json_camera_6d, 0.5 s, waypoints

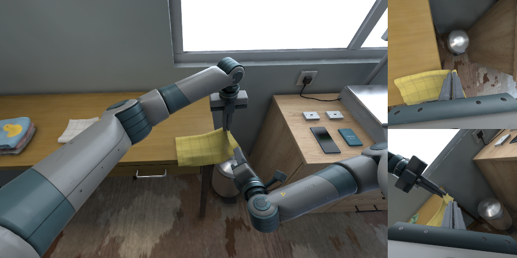R 163 84 700, -4 -49 87, 60 69 42, 2. L 133 -8 779, 9 65 75, 100 -9 -4, 4. Base. Head -3 49. Camera 1488, 0 -66 -75
{"right": {"position": [0.163, 0.084, 0.700], "rotation": [0.801, -0.538, -0.262, 0.597, 0.686, 0.416], "gripper": 0.002}, "left": {"position": [0.133, -0.008, 0.779], "rotation": [-0.044, -0.753, 0.657, 0.995, -0.090, -0.036], "gripper": 0.004}, "base": [0.000, 0.000, 0.000], "head": [-0.050, 0.851]}

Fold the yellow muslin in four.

{"right": {"position": [0.128, 0.068, 0.681], "rotation": [0.519, -0.755, -0.401, 0.854, 0.438, 0.281], "gripper": 0.000}, "left": {"position": [0.103, -0.018, 0.768], "rotation": [-0.044, -0.752, 0.658, 0.974, -0.179, -0.139], "gripper": 0.006}, "base": [0.000, 0.000, 0.000], "head": [-0.051, 0.851]}
